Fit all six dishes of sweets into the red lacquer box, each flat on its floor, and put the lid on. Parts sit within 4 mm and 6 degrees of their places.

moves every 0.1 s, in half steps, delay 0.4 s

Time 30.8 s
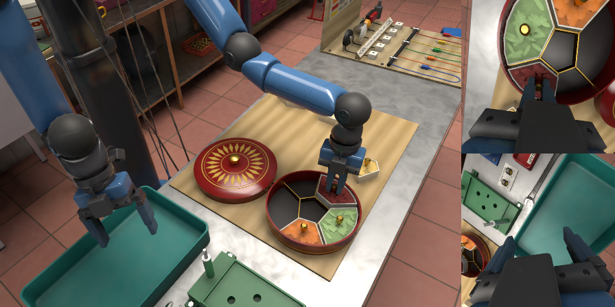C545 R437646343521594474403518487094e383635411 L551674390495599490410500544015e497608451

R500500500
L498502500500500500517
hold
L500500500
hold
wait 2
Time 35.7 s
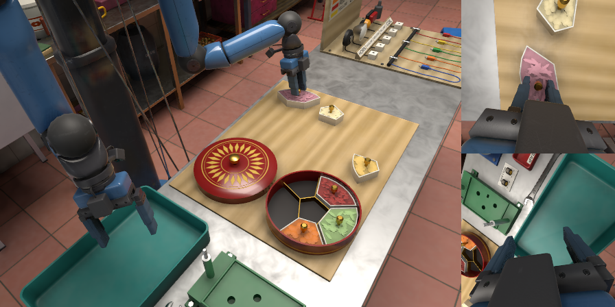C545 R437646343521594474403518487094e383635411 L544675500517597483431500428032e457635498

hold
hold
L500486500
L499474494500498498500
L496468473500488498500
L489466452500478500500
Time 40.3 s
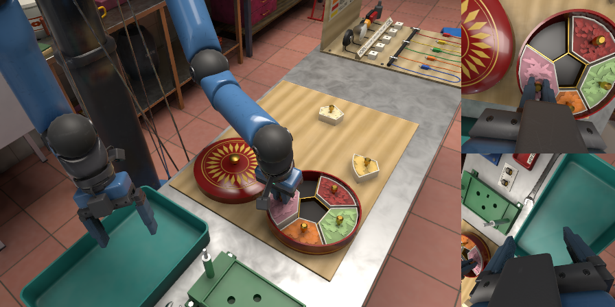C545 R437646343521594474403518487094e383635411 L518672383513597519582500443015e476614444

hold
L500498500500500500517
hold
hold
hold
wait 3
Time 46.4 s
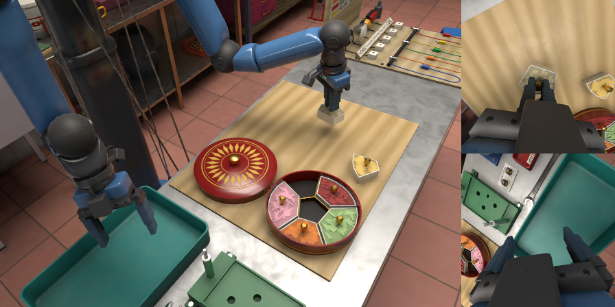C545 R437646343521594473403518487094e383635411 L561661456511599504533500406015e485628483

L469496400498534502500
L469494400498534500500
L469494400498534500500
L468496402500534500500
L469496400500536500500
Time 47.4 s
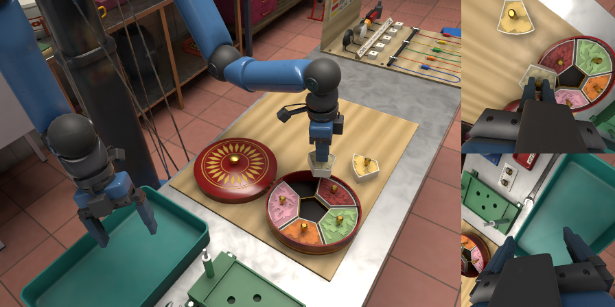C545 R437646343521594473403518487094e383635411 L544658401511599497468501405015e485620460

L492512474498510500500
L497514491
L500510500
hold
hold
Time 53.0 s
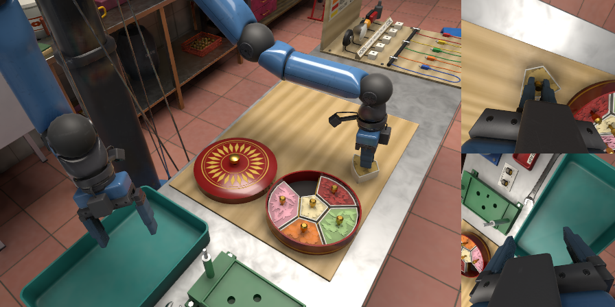C545 R437646343521594474403518487094e383635411 L579676413511599495452501412015e506606460

L498474500500502500500
L492454499500508500500
L484442496500514500500
L473444490500522500500
L464456486500530500500
L462470486500534500500
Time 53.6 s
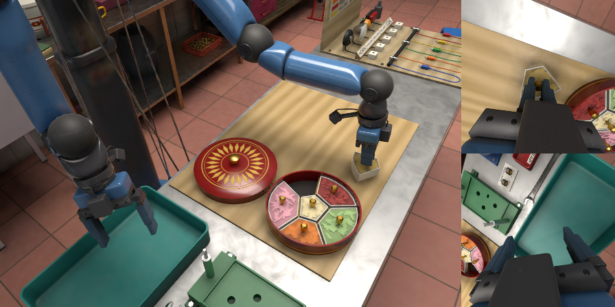C545 R437646343521594474403518487094e383635411 L578672413511599495451501413015e506607461

L460480486500536502500
L458486483500536502500
L458492483500536500500
L458494485500538500500
L458496485500538500500
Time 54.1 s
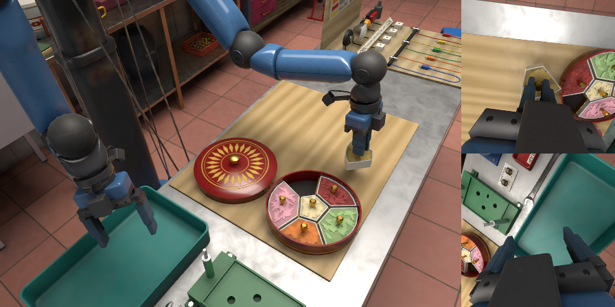C545 R437646343521594474403518487094e383635411 L570660410510599492431501428015e501612462

L458496485500536500500
L458496485500536500500
L458496485500538500500
L458496485500536500500
L456496485500536502500
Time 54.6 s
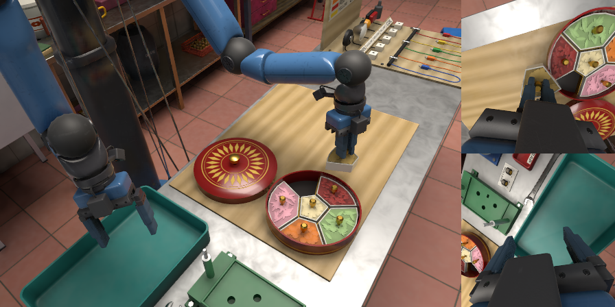C545 R437646343521594474403518487094e383635411 L558658406506599489410501456015e495616462

L458494483500536502500
L458496485500536500500
L458498485500536500500
L461498488500534500500
L465500489500532500500
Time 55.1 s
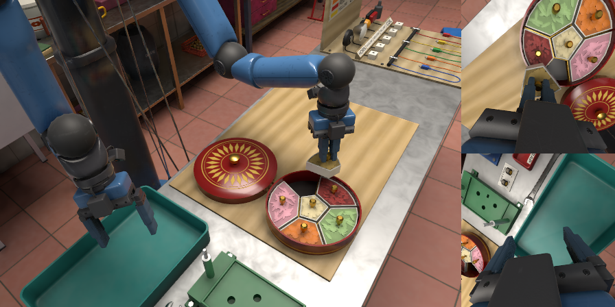C545 R437646343521594474403518487094e383635411 L546657402501599488400500490015e489619462

L471506491500526500500
L477510492500518500500
L486514496500510500500
L496516499
hold
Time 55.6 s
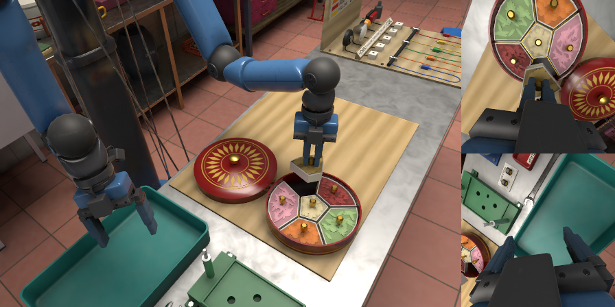C545 R437646343521594474403518487094e383635411 L536657398498599488402501522015e485621461

hold
hold
hold
L500512498
L502526498
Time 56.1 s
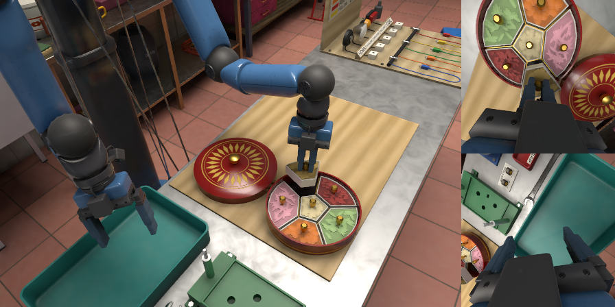C545 R437646343521594474403518487094e383635411 L534661397497599488404500528015e483622462

L500540498
L500546500
L500544500
L500538502
L498526502
L500516500
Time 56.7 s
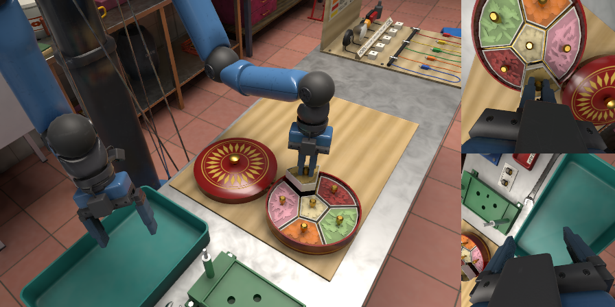C545 R437646343521594474403518487094e383635411 L534666397497599488404500528015e483622462

L500506500
hold
hold
L500502500500500500517
L500500500
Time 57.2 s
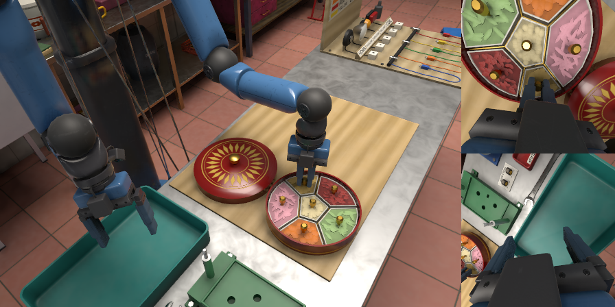C545 R437646343521594474403518487094e383635411 L534675397497599488404500528015e482623463

hold
hold
hold
hold
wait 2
L500488500
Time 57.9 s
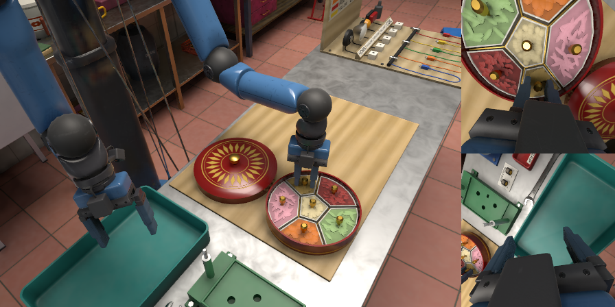C545 R437646343521594474403518487094e383635411 L534675397497599488404500528032e482623463

L498476502
L485460508498498500500
L467450515498496502500
L443458528496494501500
L421474538493492503516
L410486545493490503500
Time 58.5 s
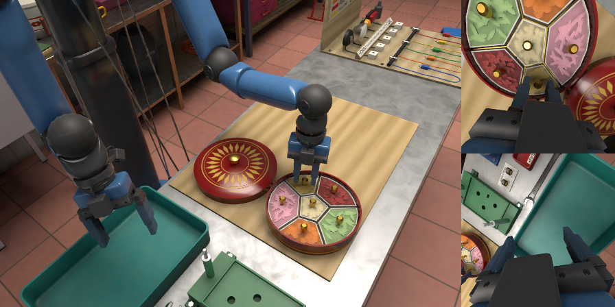C545 R437646343521594474403518487094e383635411 L534671397497599488404501528032e482623463

L408492545493490503500
L408496545495490503500
L408498543495490503500
L413502539494490501500
L424506537494492501500
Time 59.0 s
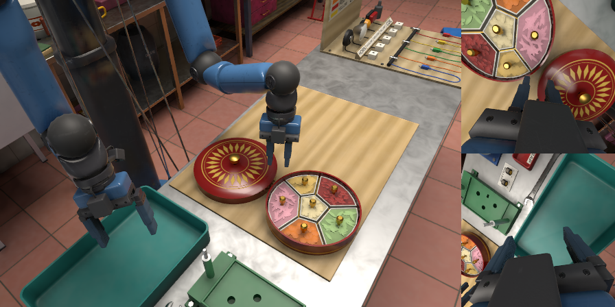C545 R437646343521594474403518487094e383635411 L515663406497598482402501521032e471630474

L439514531495494503500
L456518522498496502500
L478520511
L494518501
L500510498500500502500
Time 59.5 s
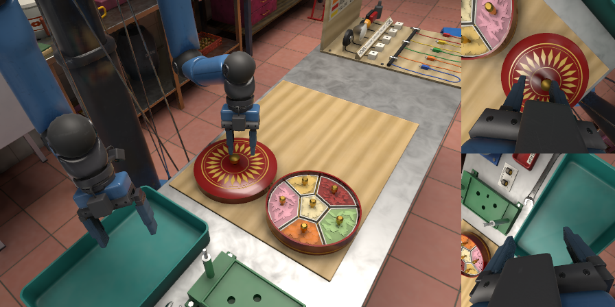C545 R437646343521594474403518487094e383635411 L492663417498597476401501512048e454635492

hold
hold
hold
L500512502
L500524502
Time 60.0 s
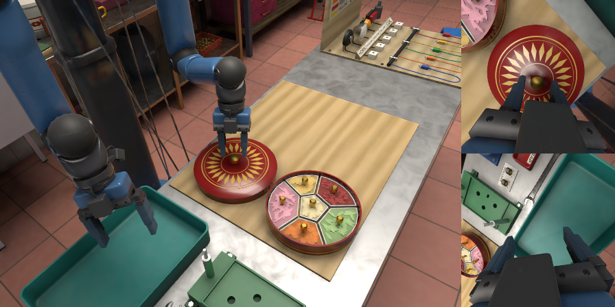C545 R437646343521594474403518487094e383635411 L488667419497597476401500511048e450636498

L500530502
L500528500500500498460
L500518500500500498460
L500508502500500500460
hold
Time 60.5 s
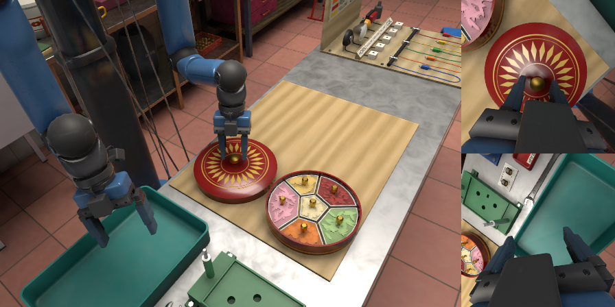C545 R437646343521594474403518487094e383635411 L488671419497597476401500511048e450635499

hold
L500500498500500500463
hold
L500500500
hold
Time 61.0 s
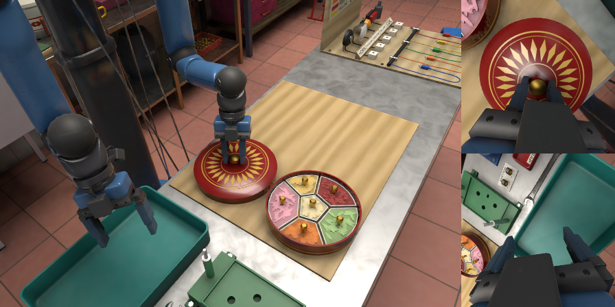C545 R437646343521594474403518487094e383635411 L488674420497597476401500511030e449635500

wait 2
L500488500
L500472500
L503446496
L509428491
L535434471
L558452450
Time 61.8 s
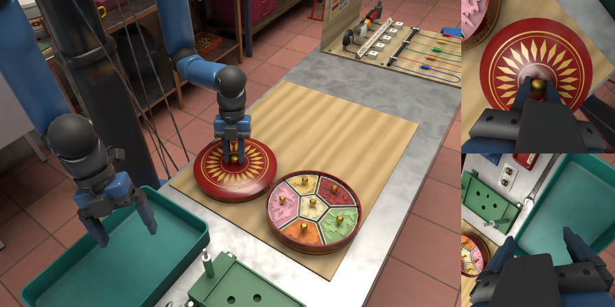C545 R437646343521594474403518487094e383635411 L488673419497597476401500511029e449635500

L574472437
L584486430
L586492430
L584490430
L584490430
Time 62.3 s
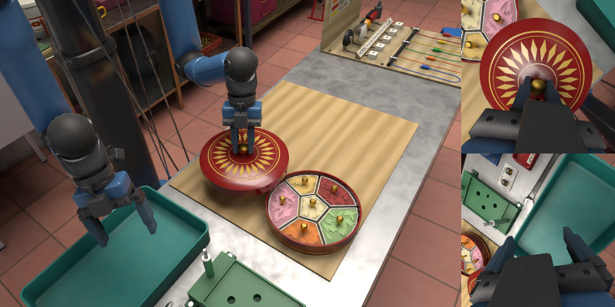C545 R437646343521594473403518487094e383635411 L497658412497597476401500511029e457635488

L583490432
L577492435
L570496440
L558502452
L542508466
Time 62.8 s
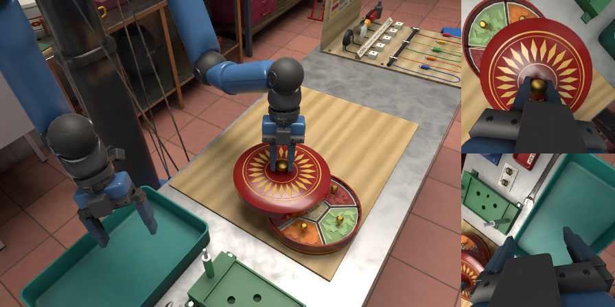C545 R437646343521594473403518487094e383635411 L520656392497597476401499511029e474627467

L521514481
L507516495
hold
L498502502
hold
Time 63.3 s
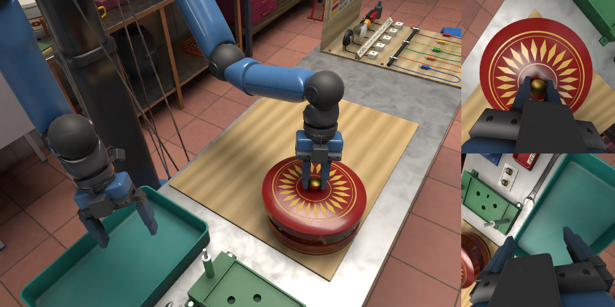C545 R437646343521594474403518487094e383635411 L536657379497597476401500511029e487616454

hold
L498508498
L498518498
L498522500
L500520500
L500516500
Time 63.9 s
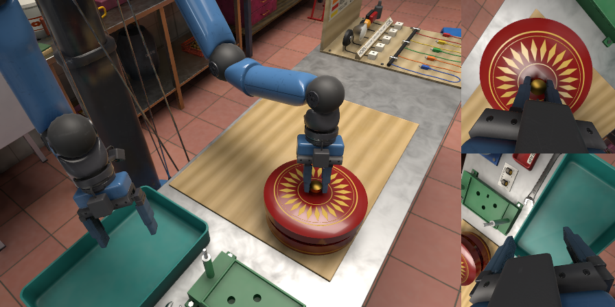C545 R437646343521594474403518487094e383635411 L536659379497597476401500511029e487615454

L500512500
L498508502
L498504502
hold
hold
